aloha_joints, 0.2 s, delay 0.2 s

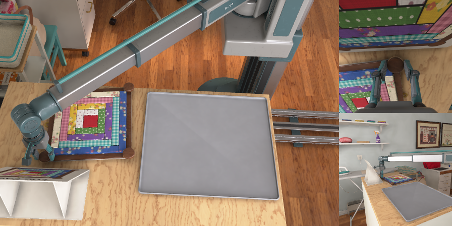R joints -42 89 284 284 4 -85 -48, 811 709 38, 0 8 -100, 100 0 0, 43. Torso joints 660. Camera 373 1256 1220, -1 -54 -84, -100 -3 3
[-0.736, 1.547, 0.284, 0.284, 0.063, -1.491, -0.837, 0.45, 0.660]

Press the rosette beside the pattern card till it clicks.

[-0.736, 1.547, 0.284, 0.284, 0.063, -1.492, -0.837, 0.60, 0.660]
